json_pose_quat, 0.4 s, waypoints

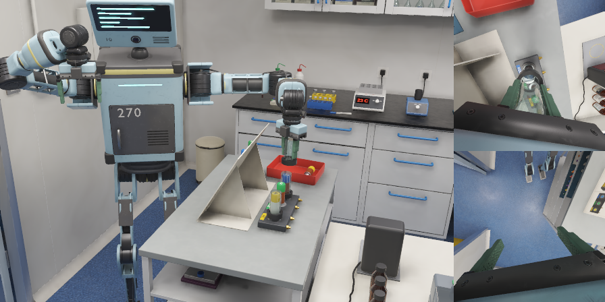R 389 -187 431, 0 0 -100, 0 100 0, 110. L 400 546 210, -1 0 -100, 84 55 -1, 39. Base. Camera 1971 82 840, -92 13 -36, 14 99 1
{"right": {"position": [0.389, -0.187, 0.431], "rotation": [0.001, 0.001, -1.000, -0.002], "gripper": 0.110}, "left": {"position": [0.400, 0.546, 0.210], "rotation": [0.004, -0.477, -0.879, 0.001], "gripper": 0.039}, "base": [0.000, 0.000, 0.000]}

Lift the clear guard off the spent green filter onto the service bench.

{"left": {"position": [0.343, 0.579, 0.164], "rotation": [0.005, -0.476, -0.879, 0.002], "gripper": 0.028}}
